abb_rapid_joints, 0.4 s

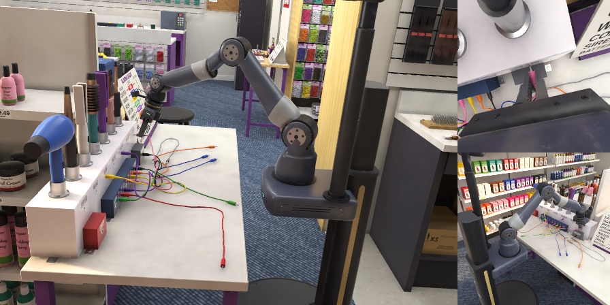R joints 22 51 61 10 50 -27, 661 -208 117, 34 0 -94, 0 -100 0, 11. Torso joints 523. Base. Camera 350 1421 661, -3 -94 -35, -100 0 7
MoveAbsJ [21.7,50.8,61.2,9.6,49.7,-27.0], vmax, fine, tool0;
g_MoveTo 10.6;
Set_torso [523.0];
Set_base [0.0,0.0,0.0];

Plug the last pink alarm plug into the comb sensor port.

MoveAbsJ [21.4,51.5,60.1,9.4,50.0,-26.6], vmax, fine, tool0;
g_MoveTo 0.0;
Set_base [0.2,0.0,0.0];
